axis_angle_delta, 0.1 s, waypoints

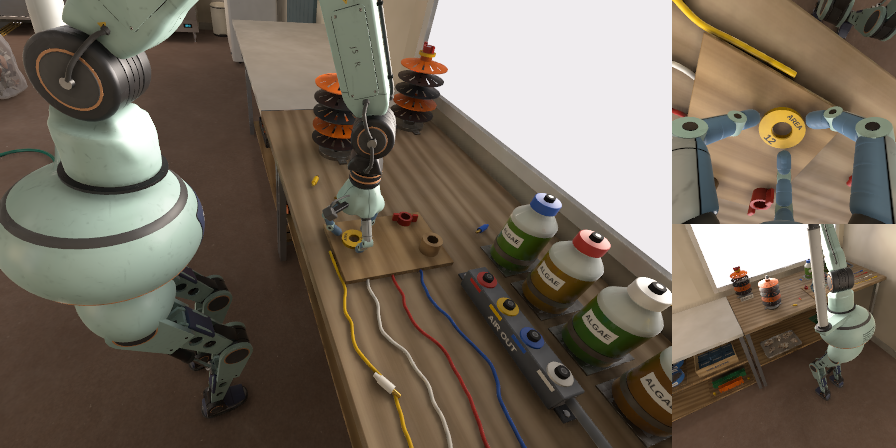R 346 -221 823, 0 0 -100, 26 97 0, 56, tips 0 -38 140, 31 17 137, -31 18 138. Base. Camera 6 -614 1324, 44 60 -67, 85 -51 10

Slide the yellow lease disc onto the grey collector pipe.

position: 0.0 0.0 -0.3; rotation: 0.94 -0.35 0.02 0.3; gripper: 4.9; thumb: 0.0 0.4 -0.5; index: -0.4 -0.2 -0.4; middle: 0.4 -0.2 -0.5
base: 0.0 0.0 0.1
